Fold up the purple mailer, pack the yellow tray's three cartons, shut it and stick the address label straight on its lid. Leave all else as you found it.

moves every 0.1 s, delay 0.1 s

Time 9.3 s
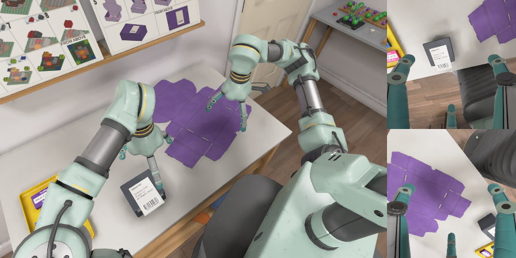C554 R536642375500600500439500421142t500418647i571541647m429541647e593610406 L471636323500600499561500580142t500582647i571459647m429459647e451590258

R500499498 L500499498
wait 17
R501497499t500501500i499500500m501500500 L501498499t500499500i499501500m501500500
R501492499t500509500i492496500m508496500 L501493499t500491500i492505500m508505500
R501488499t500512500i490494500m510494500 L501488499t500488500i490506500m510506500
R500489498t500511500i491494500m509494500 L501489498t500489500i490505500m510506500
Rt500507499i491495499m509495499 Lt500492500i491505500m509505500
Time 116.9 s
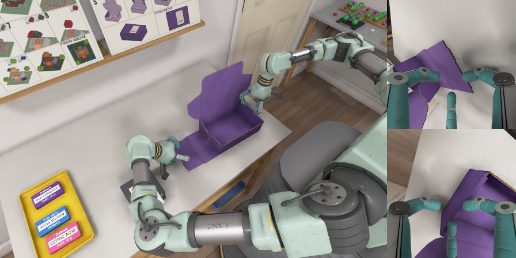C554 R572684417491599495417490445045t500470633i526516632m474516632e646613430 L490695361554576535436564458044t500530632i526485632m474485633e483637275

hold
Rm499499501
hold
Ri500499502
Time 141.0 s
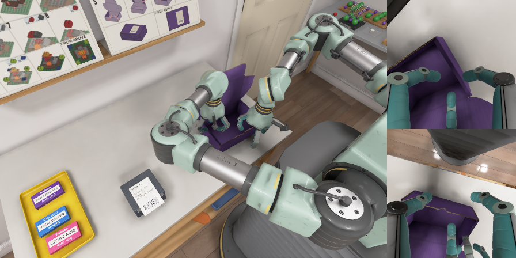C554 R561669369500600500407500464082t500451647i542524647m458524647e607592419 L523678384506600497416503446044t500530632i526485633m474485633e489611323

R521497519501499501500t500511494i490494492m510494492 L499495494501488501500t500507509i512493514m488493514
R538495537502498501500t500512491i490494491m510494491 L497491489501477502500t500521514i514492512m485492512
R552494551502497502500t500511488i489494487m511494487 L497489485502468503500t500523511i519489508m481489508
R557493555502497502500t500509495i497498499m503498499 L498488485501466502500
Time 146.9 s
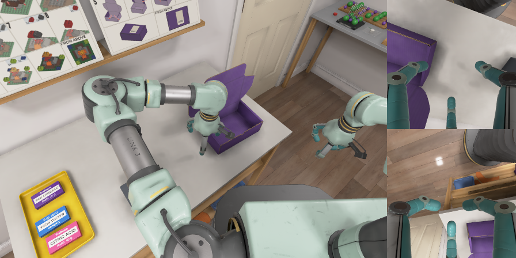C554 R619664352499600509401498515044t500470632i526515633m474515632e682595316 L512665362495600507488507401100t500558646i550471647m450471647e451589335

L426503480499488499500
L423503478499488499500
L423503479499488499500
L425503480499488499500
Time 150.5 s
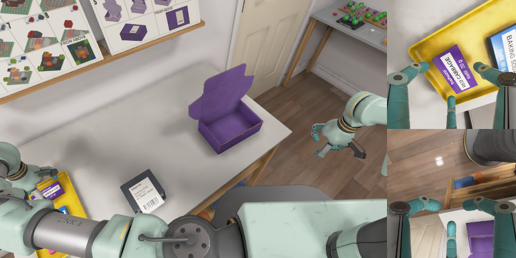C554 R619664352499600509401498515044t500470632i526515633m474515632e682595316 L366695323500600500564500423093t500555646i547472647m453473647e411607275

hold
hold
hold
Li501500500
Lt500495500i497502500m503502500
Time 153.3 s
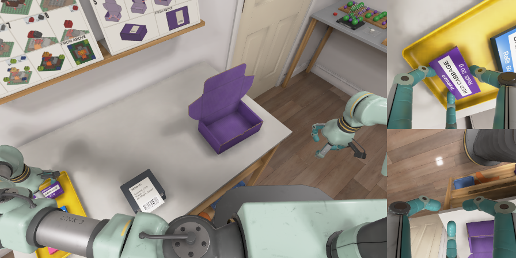C554 R619664352499600509401498515044t500470632i526515633m474515632e682595316 L366698323500600500564500423064t500545643i532480646m468480646e411608277

L501463499
L504443500
L511435501
L530443507
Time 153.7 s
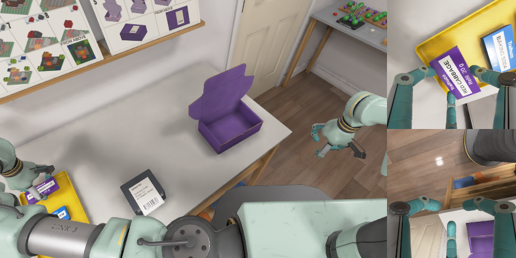C554 R619664352499600509401498515044t500470632i526515633m474515632e682595316 L368681323500600500564500423064t500545643i532480646m468481646e409603269

L550459513500501500500
L566478518
L572489520
L574496520499501499500
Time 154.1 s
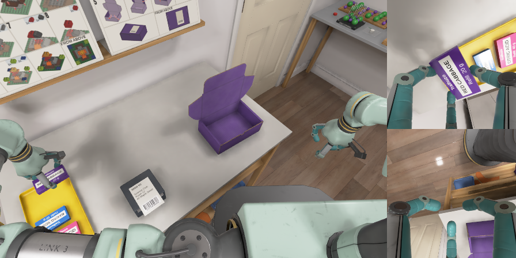C554 R619664352499600509401498515044t500470632i526515633m474515632e682595316 L387671329499600500563501423064t500545643i532480646m468481646e409601262

L575498520
L575498520500501499500
L576498520500501499500
Re499500500 L575498520e504497531
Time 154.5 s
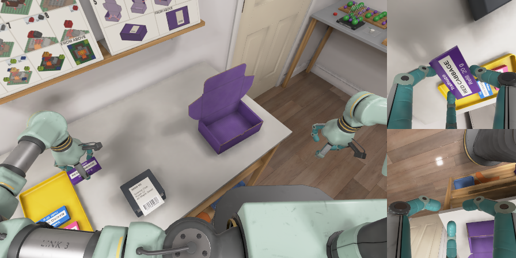C554 R619664352499600509401498515044t500470632i526515633m474515632e682595316 L410671336499600500563500422064t500545643i532480646m468481646e409601265

Re499500500 L575498520500501499500e505496538
L574497520
L575497520500501499500
L575497520500501499500
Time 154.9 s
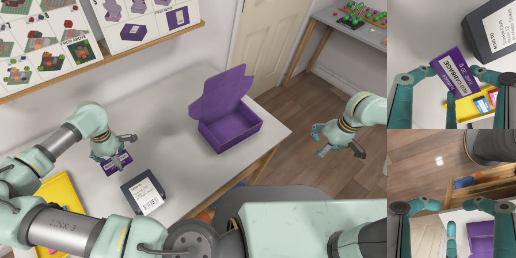C554 R619664352499600509401498515044t500470632i526515633m474515632e682595316 L436670343500600500562500422064t500545643i532480646m468481646e410600276

L575497520
L574498520500501500500
L574498520e530493562
L573498520500502500500
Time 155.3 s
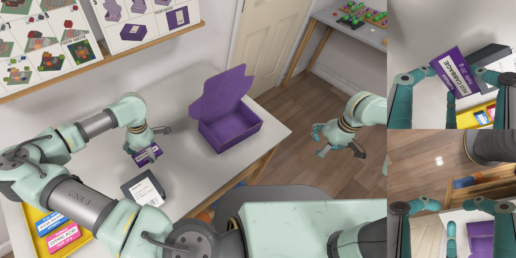C554 R619664352499600509401498515044t500470632i526515633m474515632e682595316 L463670351500600500561500421064t500545643i532480646m468481646e416599295

L572497521
L571498524
L569498527501501499500
L567499530
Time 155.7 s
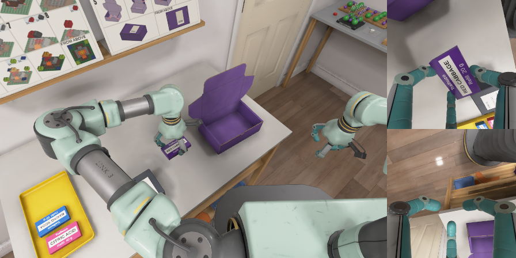C554 R619664352499600509401498515044t500470632i526515633m474515632e682595316 L488670359499600499560500420064t500545643i532480646m468481646e430596317

L564499533501502499500
L561500536
L559500539500502500500
L557501540500502500500
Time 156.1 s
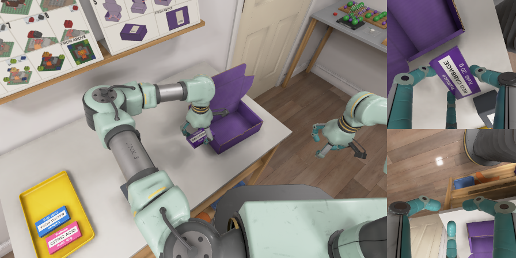C554 R619664352499600509401498515044t500470632i526515633m474515632e682595316 L511670372500600500558500419064t500545643i532480646m468481646e449596334

L556501541
L556501541501502499500
L555501541501502499500
L551508538501503499500
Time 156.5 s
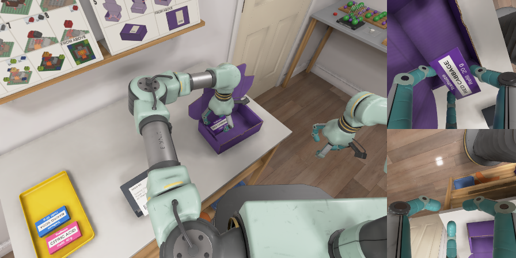C554 R619664352499600509401498515044t500470632i526515633m474515632e682595316 L531671387500600499557499418064t500545643i532480646m468481646e472597346

L543517532
L527531521
L512542510
L501548502
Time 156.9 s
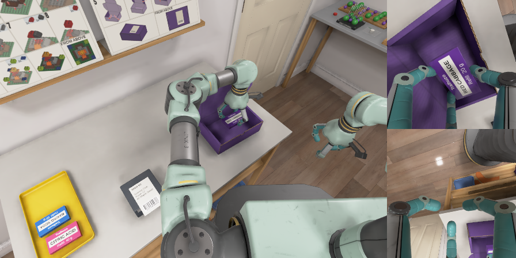C554 R620664352499600509401498515044t500470632i526515633m474515632e682595316 L546678398500600499555499416064t500545643i532480646m468481646e494604350

L497547499
L497538498
L498528498
L499515498
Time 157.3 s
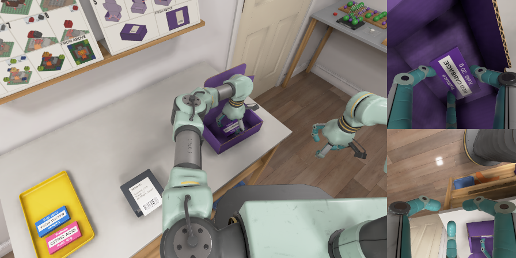C554 R619664352499600509401498515044t500470632i526515633m474515632e682595316 L546695398500600499555499416064t500545643i532480646m468481646e499617349

hold
hold
hold
hold
L499498499
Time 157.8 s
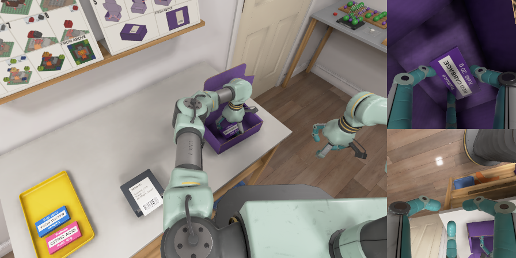C554 R619664352499600509401498515044t500470632i526515633m474515632e682595316 L546697398500600500555499416064t500545643i532480646m468481646e499618348

Lt500491499i498505499m502505499
Lt500499500i499500500m501500500
Lt500501502i501499501m499499501
Lt500502503i503499501m497499501
Lt500503503i504499501m496499501
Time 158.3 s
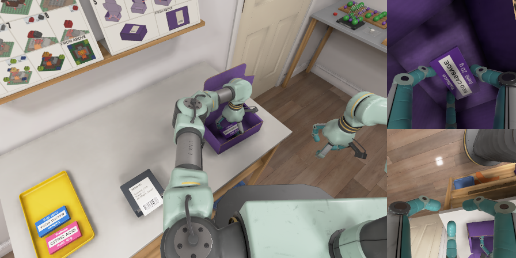C554 R619664352499600509401498515044t500470632i526515633m474515632e682595316 L546697398500600500555500416067t500547644i533479646m468479646e499618348

Lt500507501i509496500m491496500
Lt500510500i514493500m486493500
Lt500507500
Lt500503500
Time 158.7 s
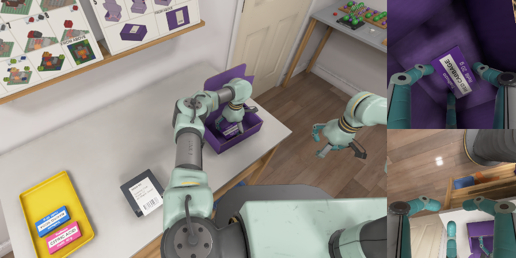C554 R619664352499600509401498515044t500470632i526515633m474515632e682595316 L546697398500600500555499416084t500555646i541475647m459475647e499618348

hold
Lt500499500m498499500
Li501500500
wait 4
L498499498
L497499498
hold
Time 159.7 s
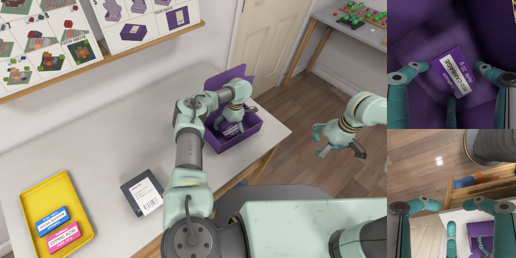C554 R619664352499600509401498515044t500470632i526515633m474515632e682595316 L546697398500600500555499416097t500557646i549472647m451471647e499618348

hold
hold
L499476499
L499454498
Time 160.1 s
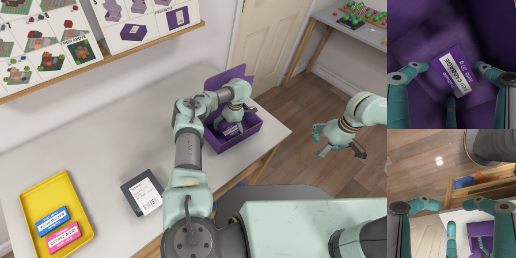C554 R619664352499600509401498515044t500470632i526515633m474515632e682595316 L545697398500600500555499416097t500557646i549472647m451471647e498618348

L497434498
L493436493
L478448483
L461465470500499500500
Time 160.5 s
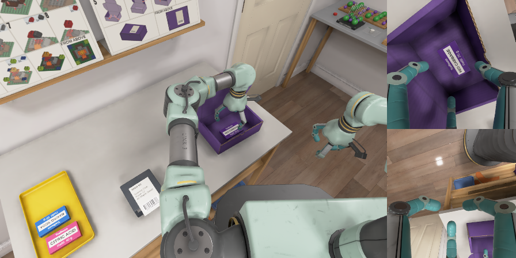C554 R619664352499600509401498515044t500470632i526515633m474515632e682595316 L544677397501600500555500416097t500557646i549472647m451471647e493607350

L446482459
L440492454
L438497452499498500500
L438498453
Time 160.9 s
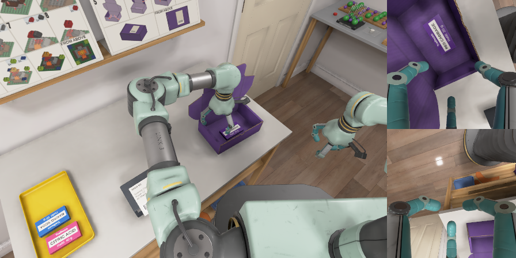C554 R619664352499600509401498515044t500470632i526515633m474515632e682595316 L526670384501600501555501417097t500557646i549472647m451471647e471598346

L438498453
L437499454499499500500
L435499455
L434500456499498500500
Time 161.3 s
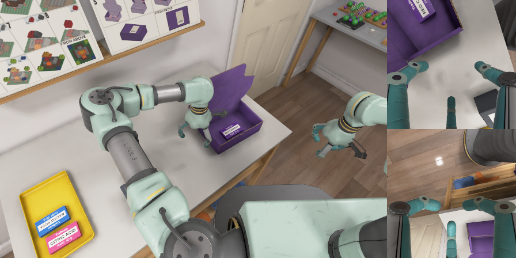C554 R619664352499600509401498515044t500470632i526515633m474515632e682595316 L505670367501600501557500418097t500557646i549472647m451471647e447596333

L433500458
L432501459
L431501461499499501500
L431501463
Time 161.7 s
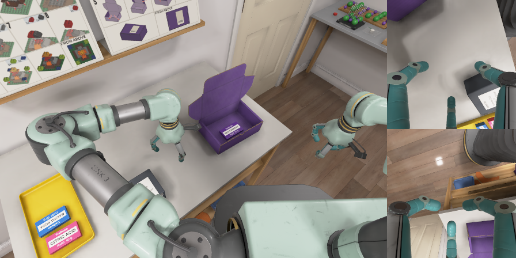C554 R619664352499600509401498515044t500470632i526515633m474515632e682595316 L481670353501600500558500419097t500557646i549472647m451471647e427597314

L430501464
L430501464
L430501463500499500500
L431501463
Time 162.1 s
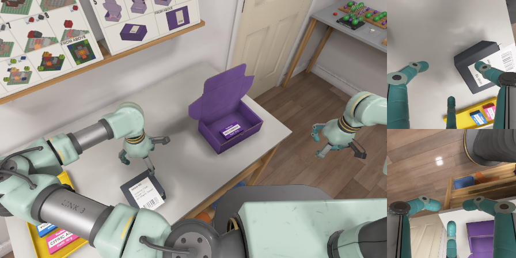C554 R619664352499600509401498515044t500470632i526515633m474515632e682595316 L456671340501600500559500419097t500557646i549472647m451471647e414599288

L431501463
L431501463499499501500
L431501463
L431501464e502505450
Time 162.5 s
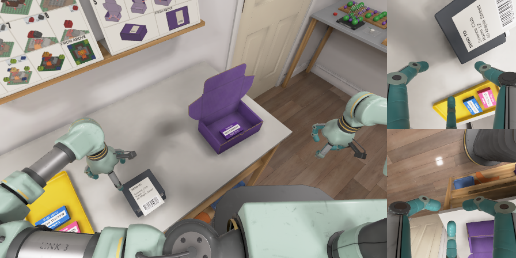C554 R619664352499600509401498515044t500470632i526515633m474515632e682595316 L431672327501600500560499420097t500557646i549472647m451471647e409601263

L431501464e503506455
L431501464500499501500e504507462
L431500463e505506467
L431501463500499501500
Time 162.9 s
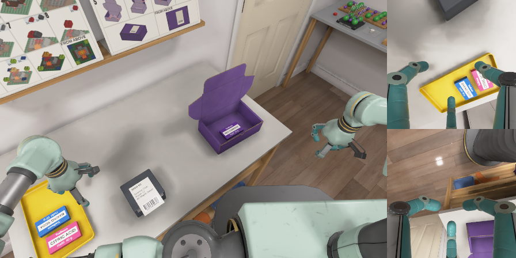C554 R619664352499600509401498515044t500470632i526515633m474515632e682595316 L406672314501600500560499420097t500557646i549472647m451471647e410603246

L431500463
L435501466
L455500476
L479499488
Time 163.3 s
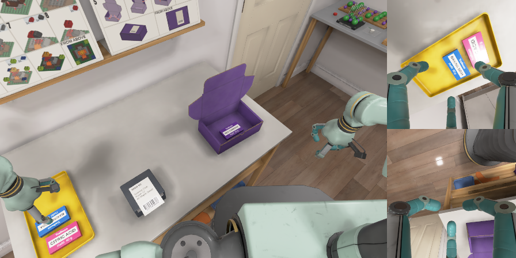C554 R619664352499600509401498515044t500470632i526515633m474515632e682595316 L382673301501600500561499421097t500557646i549472647m451471647e411604238

L496498497500500501500
hold
hold
hold
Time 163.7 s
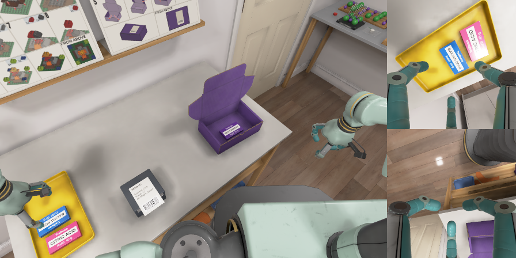C554 R619664352499600509401498515044t500470632i526515633m474515632e682595316 L379673300500600500561500421097t500557646i549472647m451471647e411604238

hold
L502499500
L503499500
L503498500
hold
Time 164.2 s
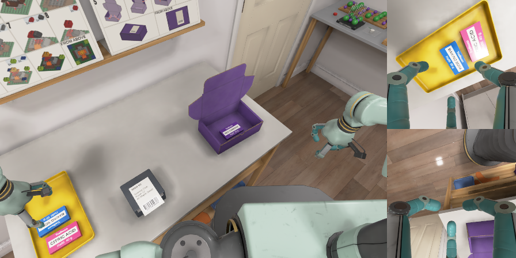C554 R619664352499600509401498515044t500470632i526515633m474515632e682595316 L379673300500600500561500421097t500557646i549472647m451471647e411604238

hold
hold
L501514500t500496500i497502500m503502500e499506506
L502530501t500493500i492505500m508505500
L502542503t500497500i498501500m502501500
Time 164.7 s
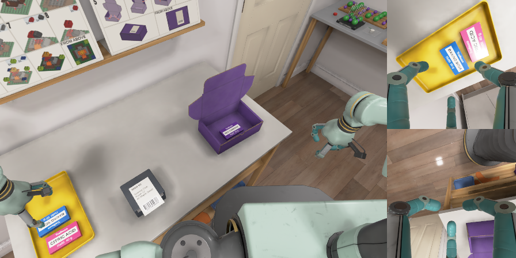C554 R619664352499600509401498515044t500470632i526515633m474515632e682595316 L380676300500600500561500421094t500555646i547473647m453472647e411605239

L501541502t500493500i490506499m509506499
L501535501t500501500i502499500m498499500
L501527499t500502500
L501516499
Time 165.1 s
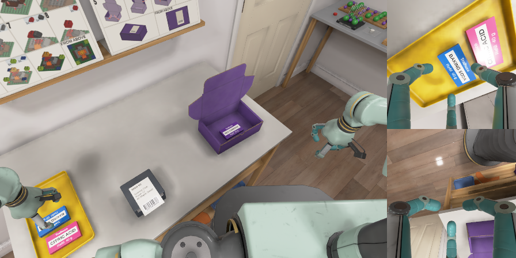C554 R619664352499600509401498515044t500470632i526515633m474515632e682595316 L380689301500600499561499421080t500549647i541476646m459476647e410605243

hold
hold
hold
L501502499
L501506499
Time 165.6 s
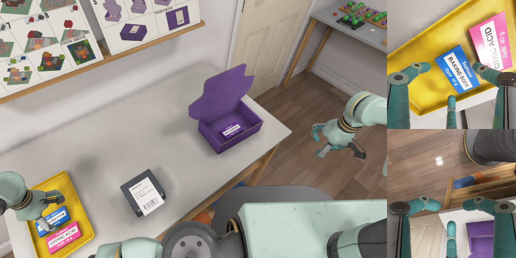C554 R619664352499600509401498515044t500470632i526515633m474515632e682595316 L380694301500600500561500421089t500553647i546474647m454474647e410605244

L501509499
L501508500
L501505499
hold
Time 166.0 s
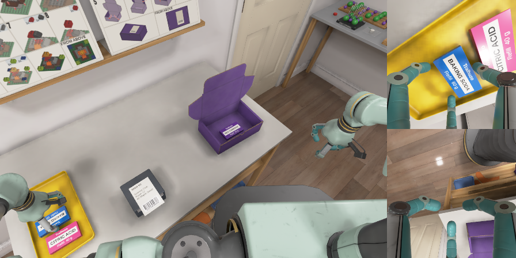C554 R619664352499600509401498515044t500470632i526515633m474515632e682595316 L380697301500600500561500421089t500553647i546474647m454474647e410605246

hold
L501499499
hold
Lt500496500i497502500m503502500
Lt500488496i490506496m510506496
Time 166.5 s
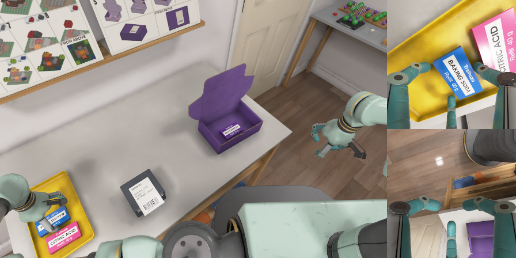C554 R619664352499600509401498515044t500470632i526515633m474515632e682595316 L380698301500600500561500421090t500553647i546474647m454474647e410605247

Lt500488496i490506496
Lt500489493i491505493m510506493
Lt500494502i494504502m506504502
Lt500489502i490508502m509508502
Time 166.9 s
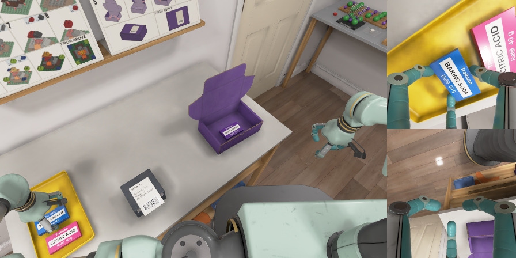C554 R619664352499600509401498515044t500470632i526515633m474515632e682595316 L380698301500600500561500421070t500544642i535477642m464478642e410605247

Lt500484500i487512500m513511500
Lt500483498m512511498
Lt500482496i491512496m510512497
Lt500484496i495512496m505512497
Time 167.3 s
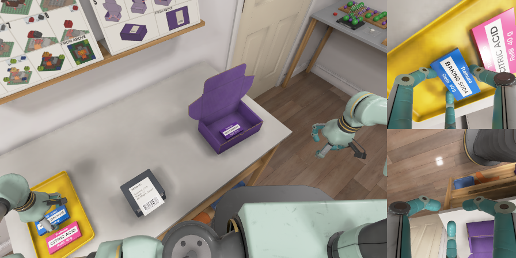C554 R619664352499600509401498515044t500470632i526515633m474515632e682595316 L380697301500600500561500421061t500545646i528479645m472479645e410605247

Li498513497m502513497
hold
L501496499
L501481499t500482496i499512498m501513498
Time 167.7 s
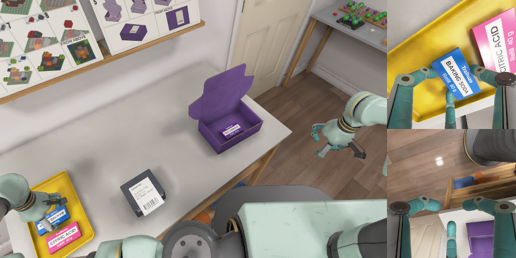C554 R619664352499600509401498515044t500470632i526515633m474515632e682595316 L380698301500600500561500421060t500546646i528481644m472480645e410605247

L502462499
L504442501i500512498m499513498
L510433503e503496482
L527441513e501495492
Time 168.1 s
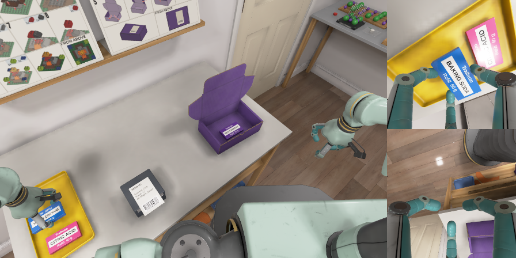C554 R619664352499600509401498515044t500470632i526515633m474515632e682595316 L380684301500600500561500421061t500547646i528481644m471481645e410605242

L546458523i501512498e499496503
L562477531i491507497m509507497e497495513
L569490534e496496521
L571496534500501499500
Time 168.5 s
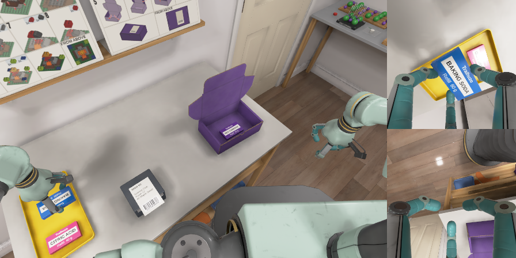C554 R619664352499600509401498515044t500470632i526515633m474515632e682595316 L396671310500600500561500421060t500546646i527480644m472480644e411603240

L571497534i494510497m506510497
L571497534500501499500i496509498m505509498
L571498534
L571498534500501500500
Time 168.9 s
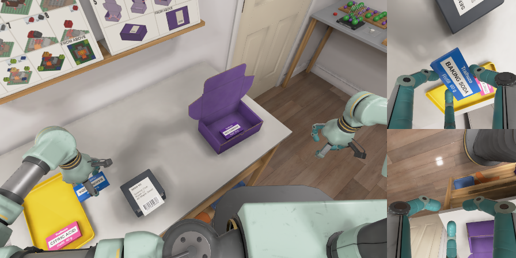C554 R619664352499600509401498515044t500470632i526515633m474515632e682595316 L421670322500600500560500420056t500545646i524480643m476480644e409601251

L570498534
L570498534e507497566
L570497534e512495570
L570497533500501499500e518494572
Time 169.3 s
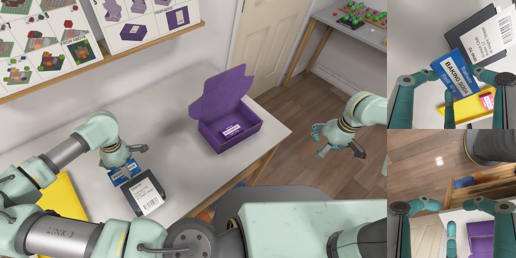C554 R619664352499600509401498515044t500470632i526515633m474515632e682595316 L445670335499600500559500420055t500545646i523480643m476480644e410601272

L571498533e524496573
L570498533e531497572
L570498534e537496572
L569498535501501500500e543495569
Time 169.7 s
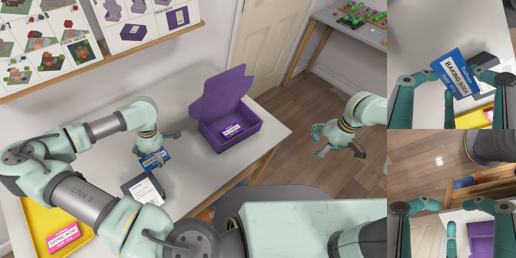C554 R619664352499600509401498515044t500470632i526515633m474515632e682595316 L470670347500600499559500419055t500545646i523480643m476480644e417599298

L568498535
L566498536
L564498537500501499500
L563499539
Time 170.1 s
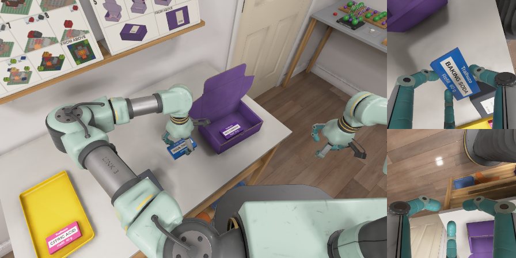C554 R619664352499600509401498515044t500470632i526515633m474515632e682595316 L494670361499600500558500419056t500545646i524479643m476479644e434597321

L561500540501502499500
L559500541
L557500542501502500500
L557501542
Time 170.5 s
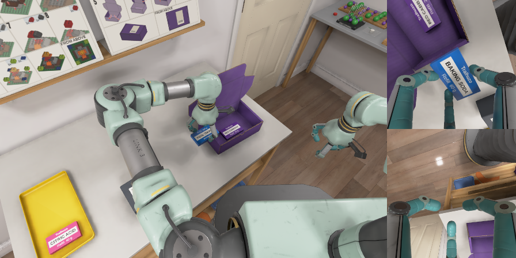C554 R619664352499600509401498515044t500470632i526515633m474515632e682595316 L516670376500600500557500418056t500545646i524479643m476479644e454597338

L556501542
L556502542501501499500
L553505540501502499500
L541519530
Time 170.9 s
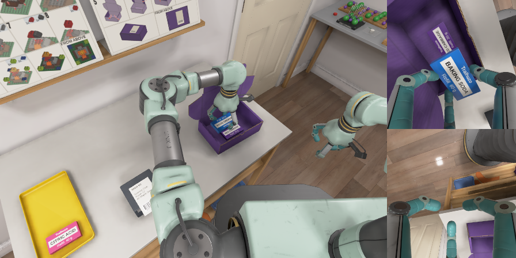C554 R619664352499600509401498515044t500470632i526515633m474515632e682595316 L536671391500600499556499417056t500545646i524479643m476479644e478599348

L525533519
L510545508
L501547503
L498540499m503510498
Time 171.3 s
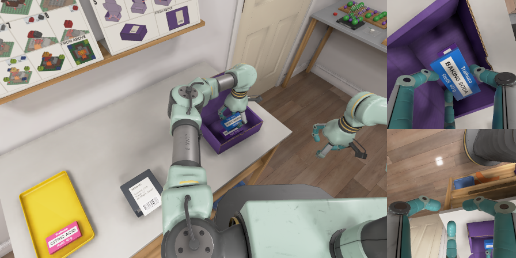C554 R619664352499600509401498515044t500470632i526515633m474515632e682595316 L546683398500600499555499416056t500545646i524479643m476479644e496608350

L498529499
L499515498
L499506498
hold
